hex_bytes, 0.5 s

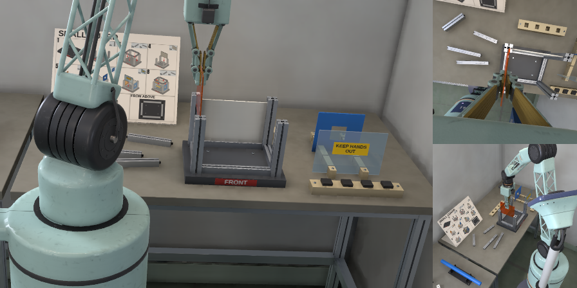R 13 604 1662, 0 100 0, 100 0 9, 3. Base. Camera 888, 4 44 90, 100 -9 0

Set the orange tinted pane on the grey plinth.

7FB807C3A800800800FFE800800800
